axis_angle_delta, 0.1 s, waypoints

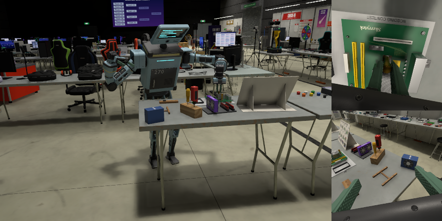R 319 -388 355, 78 50 -36, 59 -79 17, 110. L 479 388 87, 0 -1 -100, 36 93 0, 16. Base. Camera 2366 -804 611, -90 32 -30, 34 94 -2

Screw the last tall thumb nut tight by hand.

right position: 0.0 0.0 0.0; rotation: -0.99 0.03 -0.13 0.1
left position: 0.0 0.0 0.1; rotation: -0.02 -0.02 -1.00 0.5; gripper: 0.0
base: 0.0 0.0 0.0
